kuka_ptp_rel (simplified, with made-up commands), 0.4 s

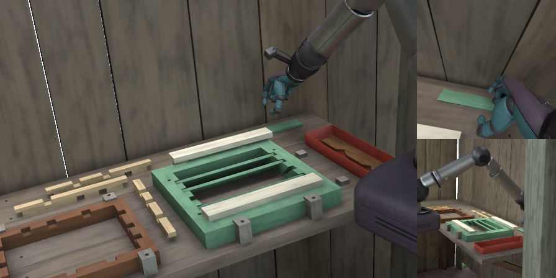R joints 28 60 15 71 37 12 -29, 745 -145 86, 18 36 -92, 92 -38 3, 36, tips 15 11 113, 15 82 114, 6 44 74, -10 40 65, -21 39 59. Torso joints 698. Base. Camera -462 804 680, 78 -48 -40, -56 -82 -10

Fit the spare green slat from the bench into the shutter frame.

PTP_REL {A1 -0.77, A2 8.98, A3 0.48, A4 -13.22, A5 -2.34, A6 9.88, A7 -1.81}
GRIP(36.5)
